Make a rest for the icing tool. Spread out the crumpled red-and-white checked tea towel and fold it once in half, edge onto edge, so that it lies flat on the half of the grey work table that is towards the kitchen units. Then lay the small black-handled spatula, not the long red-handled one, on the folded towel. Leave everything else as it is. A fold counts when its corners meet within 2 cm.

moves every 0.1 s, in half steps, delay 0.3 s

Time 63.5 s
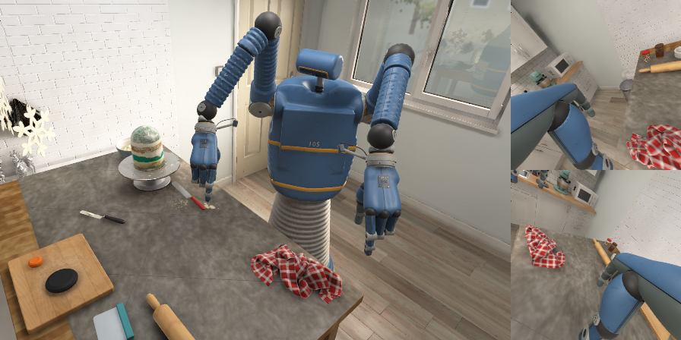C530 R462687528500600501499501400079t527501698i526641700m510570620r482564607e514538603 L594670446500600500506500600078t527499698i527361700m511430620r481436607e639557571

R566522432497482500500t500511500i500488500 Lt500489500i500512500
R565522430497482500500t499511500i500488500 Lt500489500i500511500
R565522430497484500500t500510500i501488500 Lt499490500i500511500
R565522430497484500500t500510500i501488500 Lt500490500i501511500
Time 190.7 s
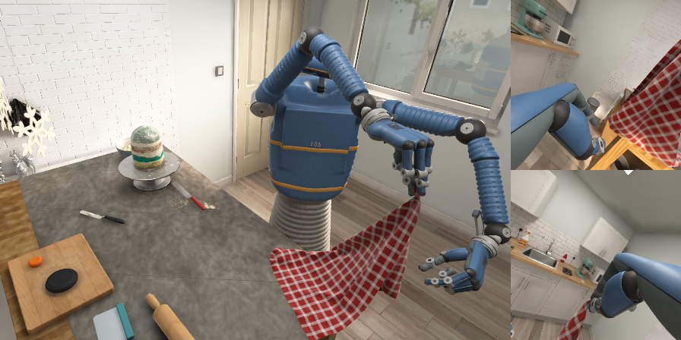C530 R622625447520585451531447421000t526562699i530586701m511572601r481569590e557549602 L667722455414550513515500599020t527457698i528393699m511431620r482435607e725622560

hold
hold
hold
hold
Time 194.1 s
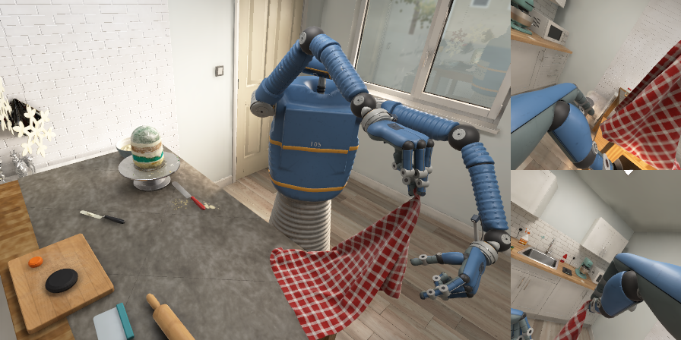C530 R622625447519585451531447421000t526562699i530586701m511572601r481569590e557549602 L655719446414548519521500598085t527502698i527352700m511430620r482435607e714627552

L421486483501512504500i500497500
L420492501500514503500
L421498515498514501500
L422502527498514501500
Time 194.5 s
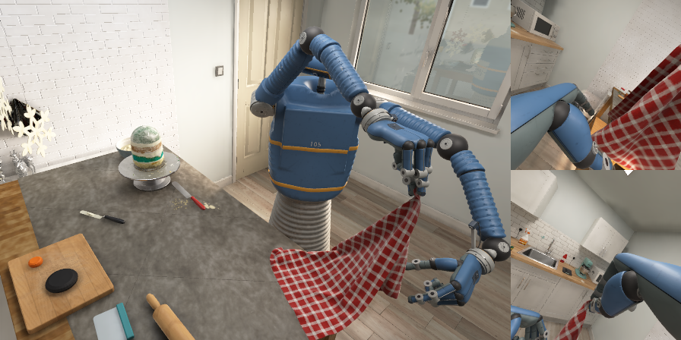C530 R622625447519585451531447421000t526562699i530586701m511572601r481569590e558549602 L642715438415545526528500596082t526499698i527352700m511430620r482435607e701635545

L424504533498516501500
L430504534498516501500
L432504537500518500500
L438502538500518500500
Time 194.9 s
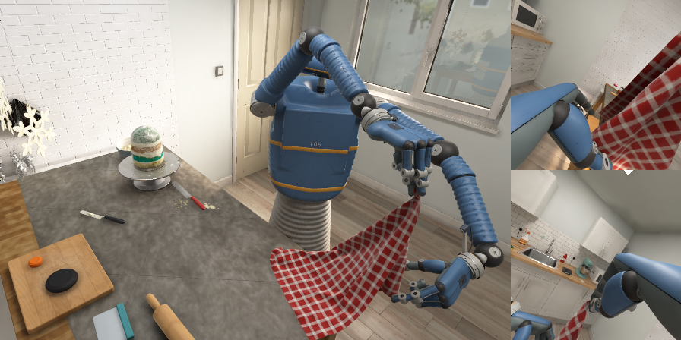C530 R622625447519585451531447421000t526562699i530586701m511572601r481569590e558549602 L629715439417544533537500593083t526499698i527351700m511430620r482435607e693640542

L442502539500518500500
L450500536500518500500
L456500534500516500500
L465498527500512500500
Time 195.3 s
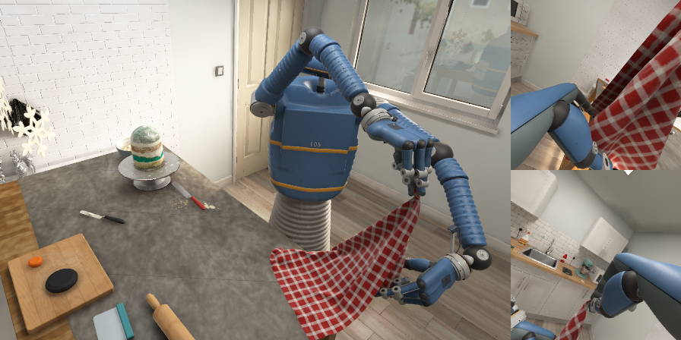C530 R622625447519585451531447421000t526562699i530586701m511572601r481569590e558549602 L619717444420544541546500589083t526499698i527351700m511430620r482435607e687641540

L474498522500508500500
L485496517
hold
hold
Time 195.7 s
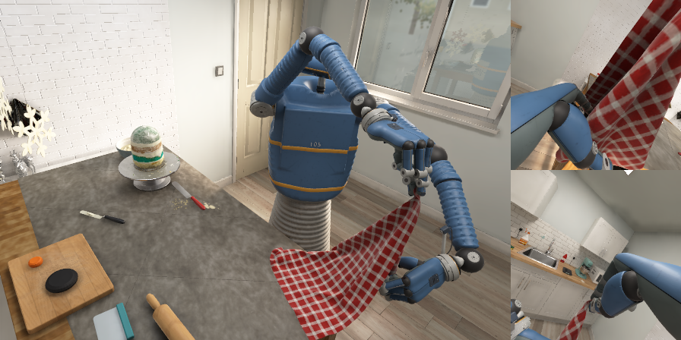C530 R622625447519585451531447421000t526562699i530586701m511572601r481569590e558549602 L612718449425544548554500584083t526499698i527351700m511430620r482435607e682644539

hold
hold
hold
hold
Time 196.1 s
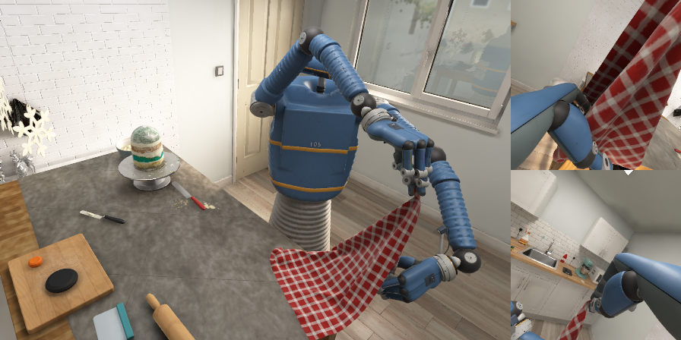C530 R622625447519585451531447421000t526562699i530586701m511572601r481569590e558549602 L610718450425544550555500583083t526499698i527351700m511430620r482435607e681644539

hold
L498494507500500500500
hold
hold
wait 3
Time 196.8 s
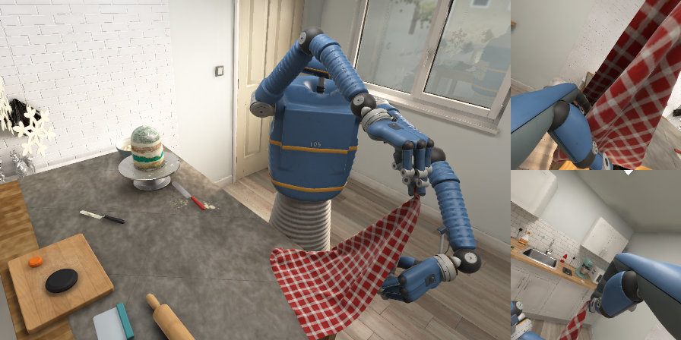C530 R622625447520585451531447421000t526562699i530586701m511572601r481569590e558549602 L610718450425544550556500583083t526499698i527351700m511430620r482435607e681645539

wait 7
L495494514500502500500t500496500i500504500
L493494520t500492500
L489494531501506502500i500504500
L485492539501506502500t500498500i500504500
L483492546502508503500t500498500i500504500
L481492550502510503500t500497500i500505500m500500499r500500498
L482492549502510503500t500500499i500502500m499500500r500500499
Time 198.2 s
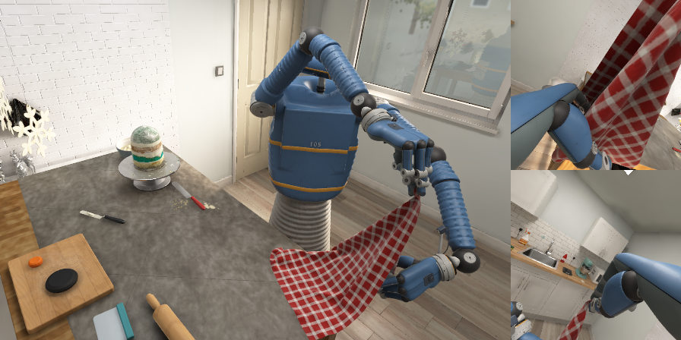C530 R622625447520585451531447421000t526562699i530586701m511572601r481569590e558549602 L609718452426544551557500582075t527493698i527355700m511430620r482435607e681643539

L483492546502510503500t500496500i500506500m500500499r500500499
L485492539501508502500t500488500i500514500m500500495r500500496
L489494531501506502500t500485500i501515500r500500495
Lt500490500m500501495r500500495
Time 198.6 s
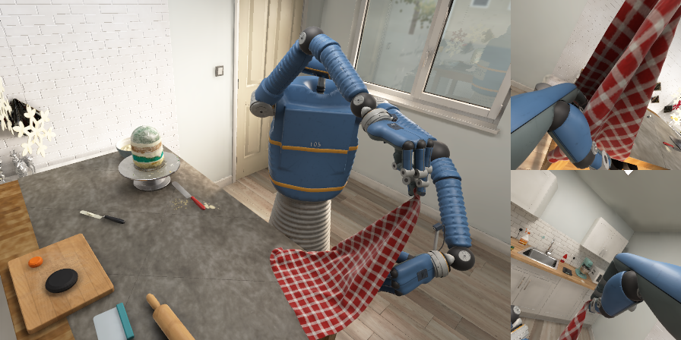C530 R622625447520585451531447421000t526562699i530586701m511572601r481569590e558549602 L607717459428542555560500580070t527491698i527360700m511430619r482435606e683639539

Lt500493499i500506499m500500495r500500495
Li500504500m500500495r500499495
Lm500500495r500499496
Lt500498500i500502500m500499496r500499497
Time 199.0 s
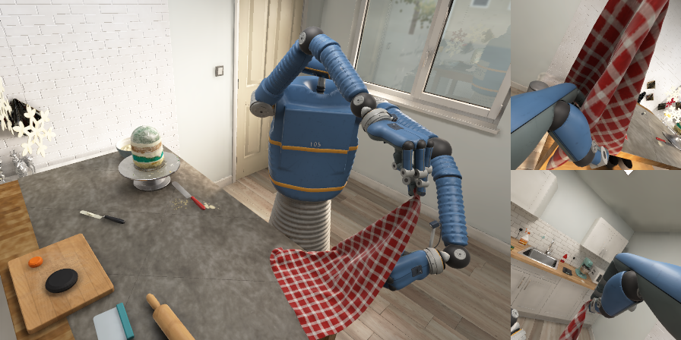C530 R622625447520585451531447421000t526562699i530586701m511572601r481569590e558549602 L605716464429541558563500578050t527478698i527375700m511430614r482435601e684636539

Lm500499499r500499500
Li499502500m500500502r500500502
Lt499498500m500500505r500500504
Lt500498500m500500505r500501504
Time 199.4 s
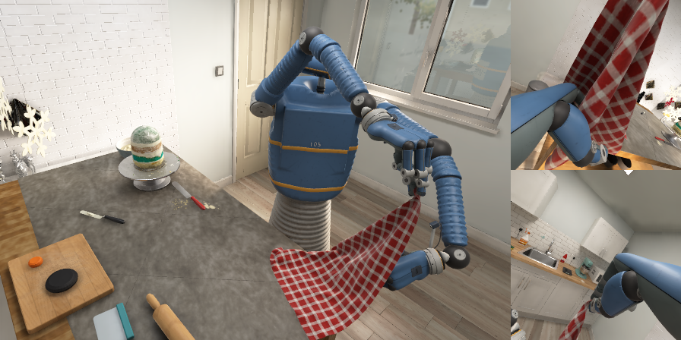C530 R622625447519585451531447421000t526562699i530586701m511572601r481569590e558549602 L605717464429540558563500577044t527474697i527379700m511430607r482434596e684637539

Lt500497500i500502500m500500504r500501504
Lm500500503r500501503
Li500503500m500500503r500500503
Lt500498500m500500503
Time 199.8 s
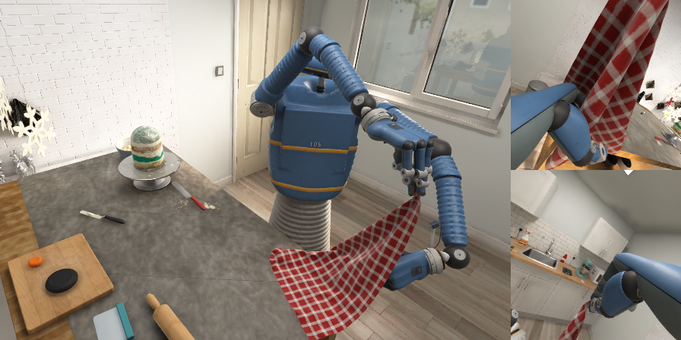C530 R622625447519585451531447421000t526562699i530586701m511572601r481569590e558549602 L605717464429540558563500577042t526472698i526381700m511430612r482434599e684637539

L499494506t500495500i500505500
L503494508t500492499i501508499m500500498r500500498
L509496511t500492499i501508499m500500495r500500495
L514498515499498498500t500495500
L519498521t500499500i500502500m500500495r500499495
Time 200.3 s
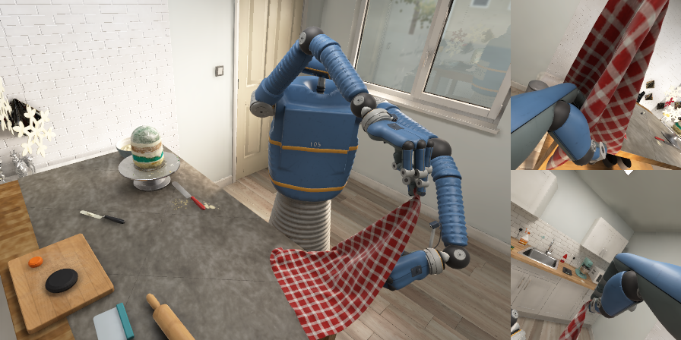C530 R622625447519585451531447421000t526562699i530586701m511572601r481569590e558549602 L605717464429540558563500577036t527469698i527383700m511430616r482435603e684637539

L523496523499496498500m500499496
L529496521500494500500t500501501i500499501m500499499r500499499
L535496516500492500500m500500502r500500502
L542498508499490498500m500500504r500501504
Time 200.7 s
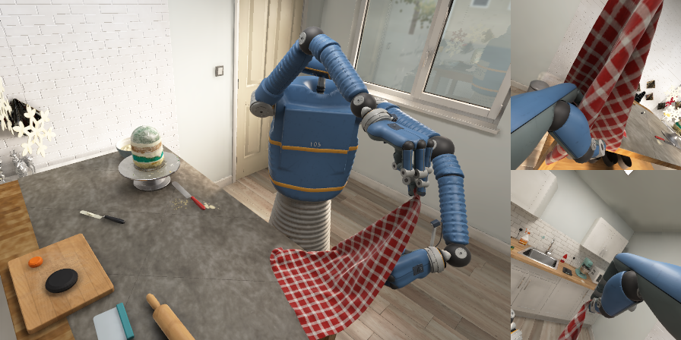C530 R622625447520585451531447421000t526562699i530586701m511572601r481569590e558549602 L608717466429541557563500578026t527462697i528391699m511430610r482434597e686635540

L550498499498488497500t500499500i500501500m500500505r500501504
L555498493498486497500t500504500i499494500m500500509r500501508
L559500488498484497500m500502506
L542498493t500504500m500500504
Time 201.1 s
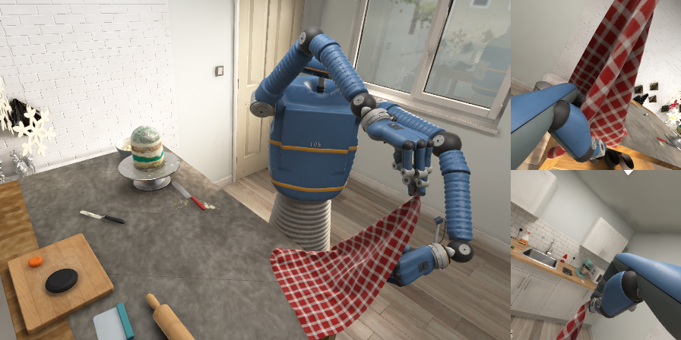C530 R622625447520585451531447421000t526562699i530586701m511572601r481569590e557549602 L613717468426541554559500581027t527463698i528390700m511430611r482435599e693630542

Lm500499502
L504496502
hold
hold
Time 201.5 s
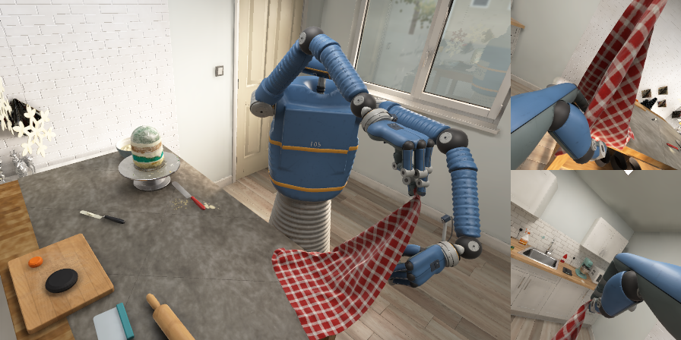C530 R622625447520585451531447421000t526562699i530586701m511572601r481569590e557549602 L622717465423542547552501585034t526466698i527384700m511431619r482435606e700628545

hold
R498496504
hold
hold
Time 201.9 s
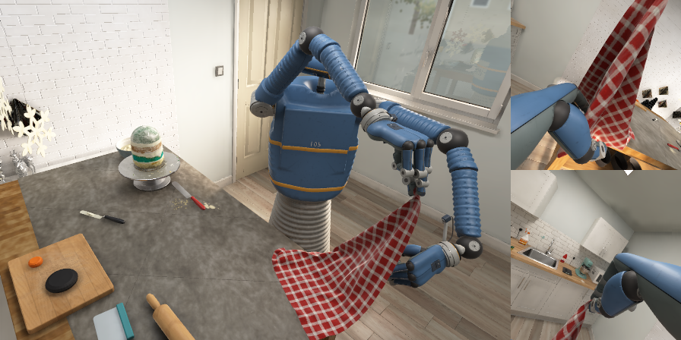C530 R622625447520585451531447421000t526562699i530586701m511572601r481569590e557549602 L622717465423543547552500585035t526466698i527383700m511430620r482435606e700628545

hold
hold
hold
hold
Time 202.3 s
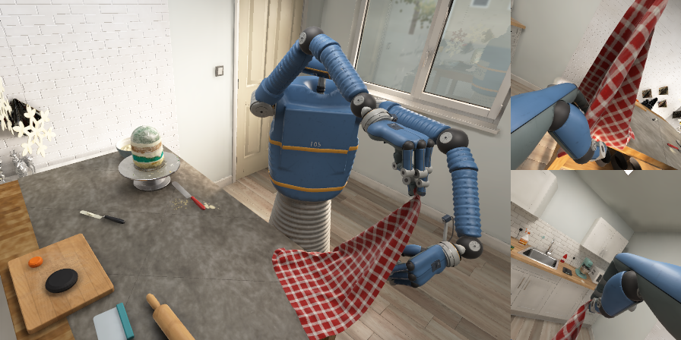C530 R622625447519585451531447421000t526562699i530586701m511572601r481569590e557549602 L622718465423543547552500585035t526466698i527383700m511430620r482435606e700628545

hold
L502494506
L509494508
L521494511499500498500
L532496516
L541496517498500497500
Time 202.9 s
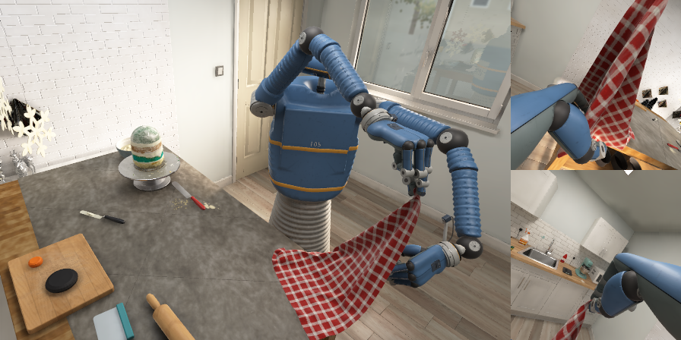C530 R622625447520585451531447421000t526562699i530586701m511572601r481569590e557549602 L622718465423543547552500585035t526466698i527383700m511430620r482435606e700628545

L545496519
L545494519498500497500
L545494519
L545494519499500496500
